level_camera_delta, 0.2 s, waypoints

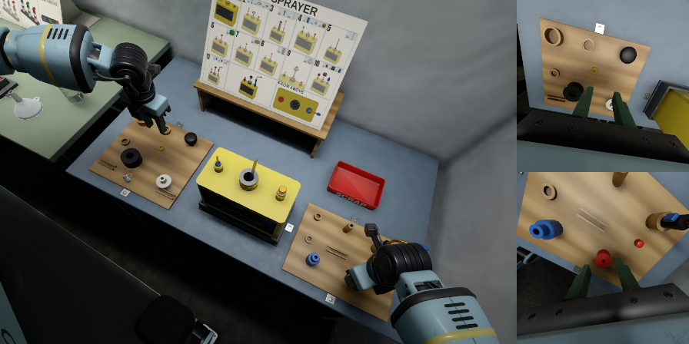R 297 707 84, 0 100 0, 94 0 33, 45. L -255 627 473, 0 100 -1, 90 0 -43, 35. Base. Camera 769, 5 88 47, 100 -6 0

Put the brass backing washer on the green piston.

R500499500500500500500 L485534511500500500500 B500500500
